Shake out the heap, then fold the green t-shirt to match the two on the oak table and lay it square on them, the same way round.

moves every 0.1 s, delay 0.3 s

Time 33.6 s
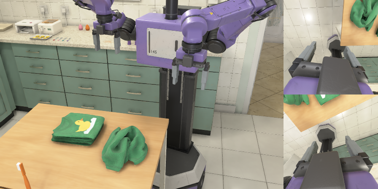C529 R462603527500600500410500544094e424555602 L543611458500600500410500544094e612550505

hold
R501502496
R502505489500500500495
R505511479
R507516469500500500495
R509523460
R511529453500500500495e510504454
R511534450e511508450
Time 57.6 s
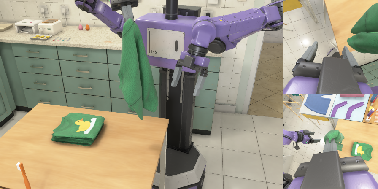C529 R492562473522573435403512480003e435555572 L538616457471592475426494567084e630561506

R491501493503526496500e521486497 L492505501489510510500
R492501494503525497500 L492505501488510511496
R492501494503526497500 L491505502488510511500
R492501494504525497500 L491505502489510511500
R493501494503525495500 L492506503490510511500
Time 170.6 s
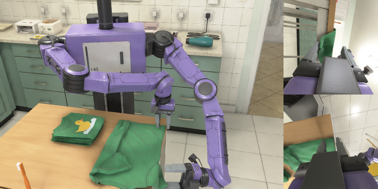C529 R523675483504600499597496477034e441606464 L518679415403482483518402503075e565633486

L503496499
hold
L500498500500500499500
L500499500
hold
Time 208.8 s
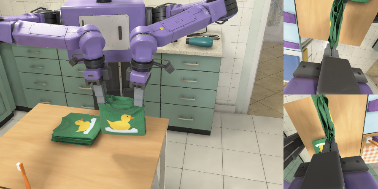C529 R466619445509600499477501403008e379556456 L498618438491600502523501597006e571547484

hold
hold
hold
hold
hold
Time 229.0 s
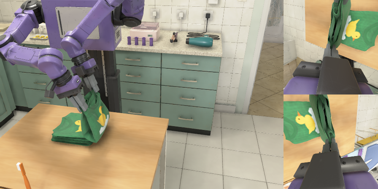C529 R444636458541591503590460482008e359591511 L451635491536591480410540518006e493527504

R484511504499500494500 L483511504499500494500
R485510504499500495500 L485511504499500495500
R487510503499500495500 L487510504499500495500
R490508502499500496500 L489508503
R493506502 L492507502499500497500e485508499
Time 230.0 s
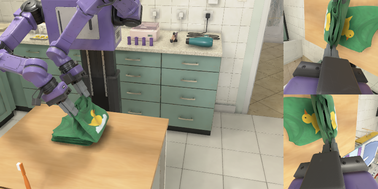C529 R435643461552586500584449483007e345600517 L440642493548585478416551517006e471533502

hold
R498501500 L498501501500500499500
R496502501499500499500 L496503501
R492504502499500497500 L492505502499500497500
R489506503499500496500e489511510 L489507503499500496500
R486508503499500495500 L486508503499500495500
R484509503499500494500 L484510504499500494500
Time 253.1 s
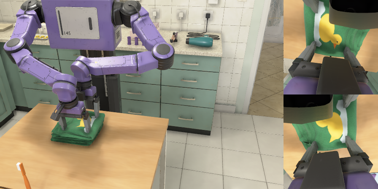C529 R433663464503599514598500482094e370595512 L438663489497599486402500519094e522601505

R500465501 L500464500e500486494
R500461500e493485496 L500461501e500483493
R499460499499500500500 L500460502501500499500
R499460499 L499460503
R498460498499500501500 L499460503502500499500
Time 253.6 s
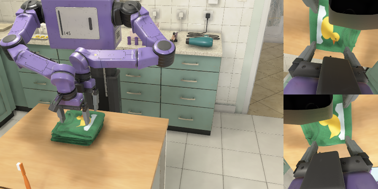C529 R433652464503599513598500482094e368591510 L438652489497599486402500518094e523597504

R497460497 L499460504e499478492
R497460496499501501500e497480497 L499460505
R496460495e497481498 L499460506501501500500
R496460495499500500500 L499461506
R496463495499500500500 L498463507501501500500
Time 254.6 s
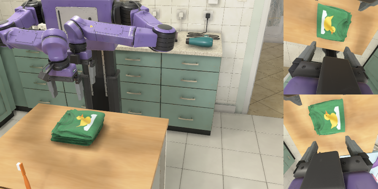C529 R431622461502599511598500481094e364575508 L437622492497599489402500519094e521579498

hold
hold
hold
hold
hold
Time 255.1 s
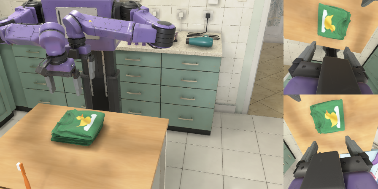C529 R430618460502599511598500481094e364572507 L437618493498599490402500519094e521576497

hold
hold
hold
hold
hold
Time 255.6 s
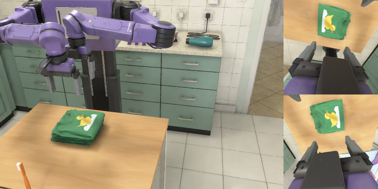C529 R430618460502599511598500481094e364572507 L437618493498599490402500519094e521576497

hold
hold
hold
hold
hold
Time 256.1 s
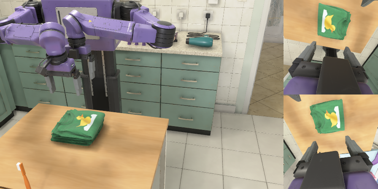C529 R430618460502599511598500481094e364572507 L437618493498599490402500519094e521576497

done
